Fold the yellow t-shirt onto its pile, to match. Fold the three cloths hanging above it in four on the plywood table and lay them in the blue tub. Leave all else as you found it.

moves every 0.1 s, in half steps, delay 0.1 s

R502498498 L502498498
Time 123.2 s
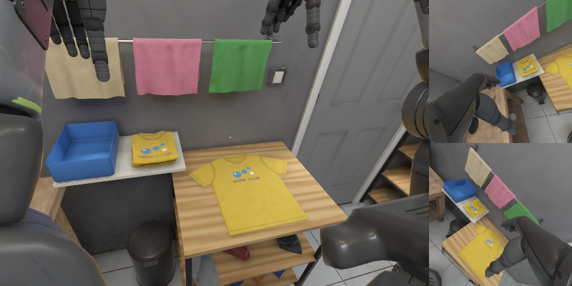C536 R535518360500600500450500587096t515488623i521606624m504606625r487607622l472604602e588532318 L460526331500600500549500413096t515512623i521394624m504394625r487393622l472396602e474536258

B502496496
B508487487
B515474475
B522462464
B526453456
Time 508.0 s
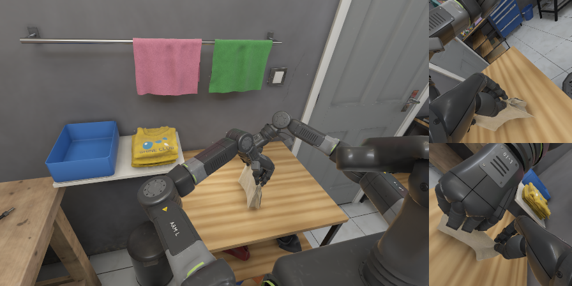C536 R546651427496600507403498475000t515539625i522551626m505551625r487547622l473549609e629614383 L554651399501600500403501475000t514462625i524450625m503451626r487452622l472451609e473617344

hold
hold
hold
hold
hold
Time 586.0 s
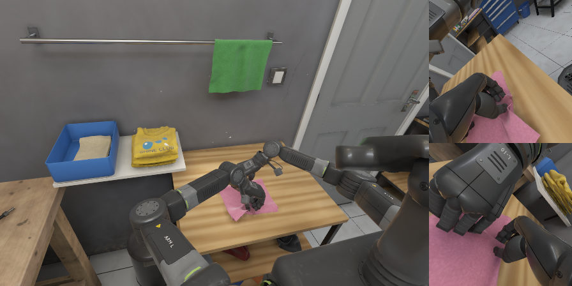C536 R542680421496600508403498476008t514532625i521554626m504556626r487556622l472558609e629631381 L550680392501600500403501476010t514467625i521441626m504444626r488444622l472442610e468631337

Rt501507500i500493499m500495500r500495500l501494500 Lt501491499i500506500m500506500r500505500l500506500
Rt501503499i500493498m500494500r500494500l501494500 Lt501497499i500507499m500507499r500506500l500506500
Rm500494500r500494500l500495500 Li500508499m500507499r500506500l500505500
Rt501511497i499495498m500498498 Li500509498m500503498
Rt503523493i498490496m501496497 L498504498t501494498i500507498m501503498
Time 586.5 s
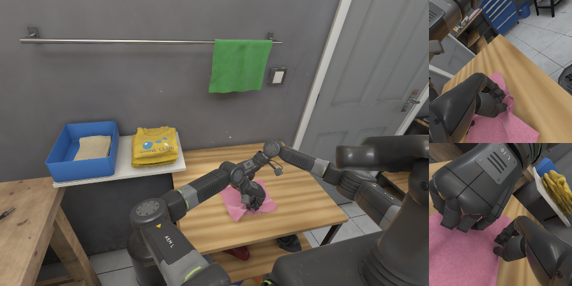C536 R542680421496600508403498476003t514532625i522550625m504550626r487548622l472550610e629631381 L550680392502600500403502476005t515468626i522446627m503450627r488452622l472450610e468631337

Rt504534487i498485493m501494495 Lt501483495i499507497m501505498
Rt505535485i498483492m501492496 L499504496t503472490i498512495m501507497
Lt504465484i498516492m501509495
Lt504466485m501509495
Rm500491495 L498506498
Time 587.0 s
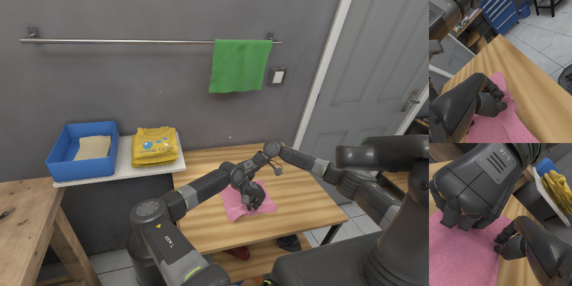C536 R542680421496600508403498476000t514536625i522550626m505552626r487547622l472549610e629631381 L550680392502600500403502476000t513464625i517449625m505451625r488453622l472451610e468631337

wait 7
R500502498
hold
hold
R500504498
L500504498
hold
hold
hold
L498506498
hold
hold
R500490498 L498492498
R501476496 L498478498
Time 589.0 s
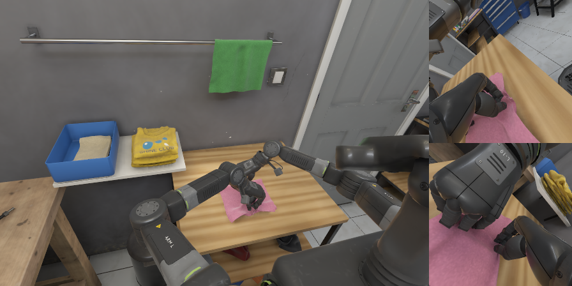C536 R542680421496600508403498476000t514536625i522550626m503552626r487547622l472549610e629631381 L550680392502600500403502476000t513464625i517449625m505451626r488453622l472451610e468631337

R499456496 L496458497
R497440495 L495442495
R493434495 L491434494
R489436494 L487434494
R481438492 L483438493
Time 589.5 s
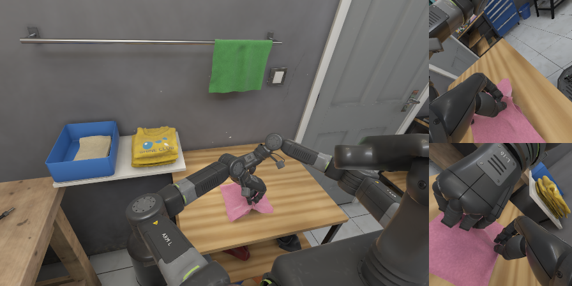C536 R542669421496600508403498476000t514536625i522550626m503552626r487547622l472549610e629626382 L549670391502600500403502476000t513463625i517449625m505450626r488453622l472451610e466626337

R477440492 L479440494
R471442491e476466508 L473444493e479470490
R469448490 L471448491e478470488
R473458491 L471458491
R479470492 L479470492
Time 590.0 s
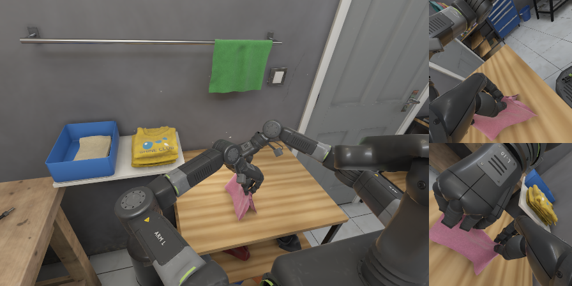C536 R534654419496600508403498476000t514536625i522550626m503552626r487547622l472549610e623617384 L542654390502600501403502476000t513463625i517449625m505450626r488453622l472451610e460617335

R489484496 L489484494
R496492497
hold
R502498498
hold
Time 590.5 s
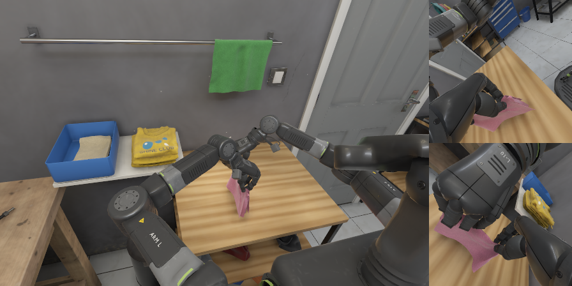C536 R532651418496600508403498476000t514536625i522550626m503552626r487547622l472549610e622616384 L539651389502600500403502476000t513463625i517449625m505450626r488453622l472451610e459617334

hold
hold
R502500498
hold
R502498498
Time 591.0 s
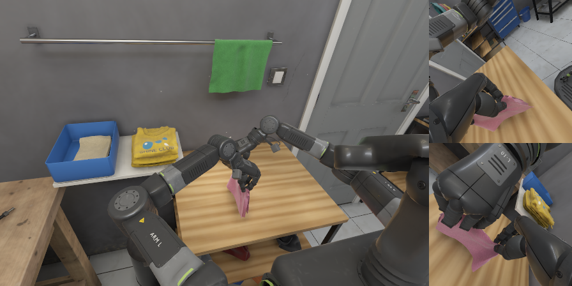C536 R532651418496600508403498476000t514536625i522550626m503552626r487547622l472549610e622617384 L539651389502600500403502476000t513463625i517449625m505450626r488453622l472451610e459617334

hold
hold
hold
hold
hold
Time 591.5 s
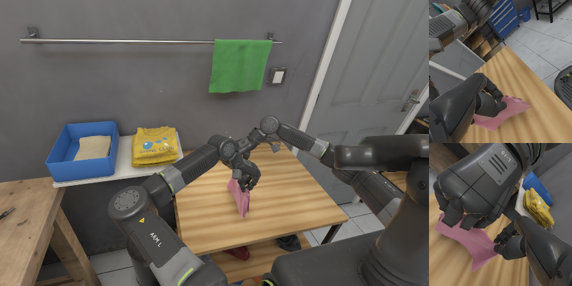C536 R532651418496600508403498476000t514536625i522550626m503552626r487547622l472549610e622616384 L539651389502600500403502476000t513463625i517449625m505450626r488453622l472451610e459617334

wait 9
R508508499 L506508501
R516518501500500502500 L516518503500500502500
R530528505499500506500 L530528505499500506500
R539530509499500508500 L539530507499498508500
R549526511498500510500 L547528511498500510500
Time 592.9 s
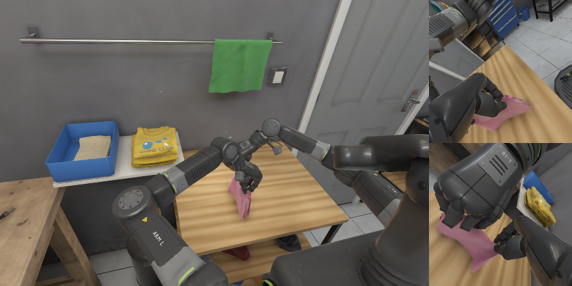C536 R535655419495600508403497476000t514536625i522550626m503552626r487547622l472549610e625619384 L542655390500600500403500476000t513463625i517449625m505450626r488453622l472451610e462618336

R553520512498500512500 L553522512498500510500
R555518512498500512500 L555518512498500512500
R553520512496500513500 L555518510498500514500
R553520512496500513500e543522485 L553518510498500514500
R553522512495500515500e541522485 L551520511497500516500
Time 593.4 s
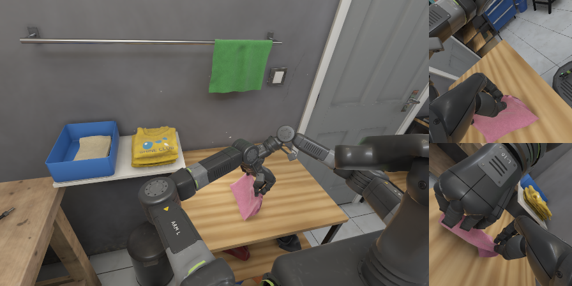C536 R548661422484599505404486476000t514536625i522550626m503552626r487547622l472549610e637627381 L555661393490599497404489476000t513463625i517449625m505450626r488453622l472451610e475618345

R551524511497500516500 L549522511497500516500
R549528511495500515500 L549526511497500516500e568490527
R547528511495500515500 L547528511497500516500
R545530508495500515500 L547530509497500516500
R543532508497500516500 L545532508498500514500
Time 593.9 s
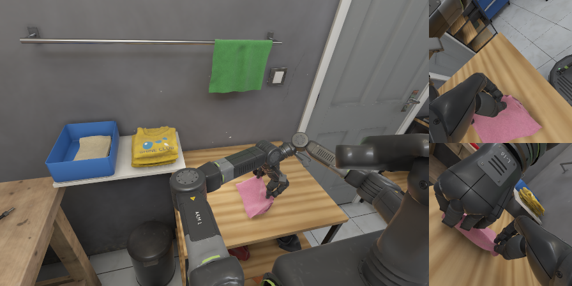C536 R562669426469595501407470477000t514536625i522550626m503553626r487547622l472549610e648635375 L569669397474596493407473477000t513463625i517449625m505450626r488453622l472451610e496616354

R545532510497500516500 L543532508498500514500
R545532510496500513500 L545530510498500514500
R543528508496500511500 L545528510498500514500
R537520507498500510500 L537520507500500510500
R528512505 L526510503501500506500
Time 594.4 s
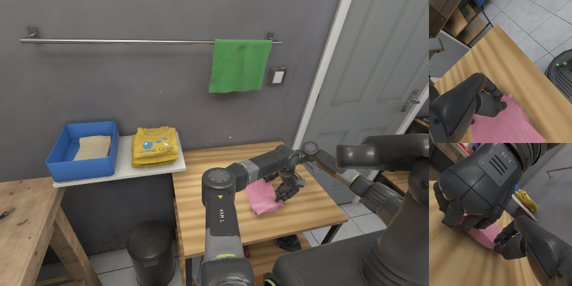C536 R573676429458591498412459478000t514537625i522551626m503553626r487547622l472549610e651640372 L580677399463592490410462478000t513463625i517449625m505450626r488453622l472451610e513617356

R514502502 L512502500
hold
R498498498500500500500 L498498498
hold
L500498498
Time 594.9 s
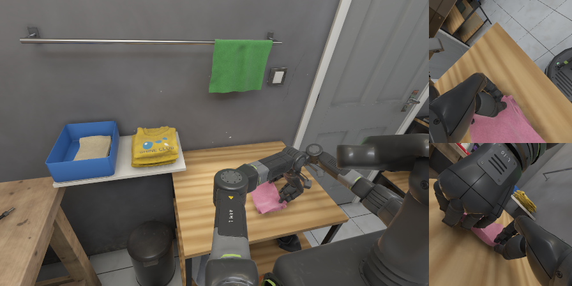C536 R576678430456590498413456478000t514537625i522551626m503553626r487547622l472549610e652641371 L583678400460591490412459477000t513463625i517449625m505450626r488453622l472451610e519618355

hold
Rt504529487i498485493m501493496r500502500l500502500 Lt505472488i503514494m500507496r499498500l500498500
R498496498t502512494i499501499m501503498r500507500l499509501 L498496498t503488495i503502498m499495500r500493500l497490501
Rt502493499i501513500m501513499r500517501l499520501 Lt501508499i502487501m499486500r500484500l498481501
Rt502485500i502515500m501517500r500518500l500522500 Lt500516500i499484501m499484500r500482500l500481500
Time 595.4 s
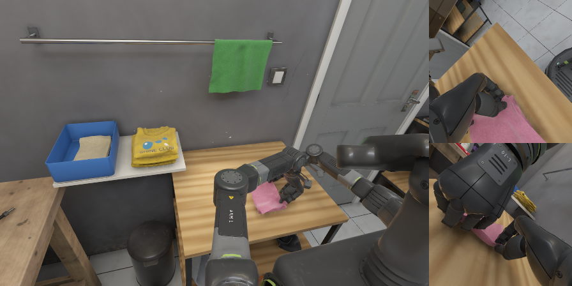C536 R576678429456590498413456478001t513538624i518552626m503554626r487549622l472552610e652642371 L583678400461591490411459477000t515463625i521448625m505448626r487450622l472448610e519618355

Rt501481501i502518499m500514500r501513500l501515499 Lt500519501i500484500m499486499r500487500
Rt500489501i501511500r501508499l502506499 Lt500511500i500489499m500490499r500491500l501494499
Rm500502500r500506500l501502499 Lt500503500i500495499r500494500l501496499
Ri500501500 Lt500499500
hold
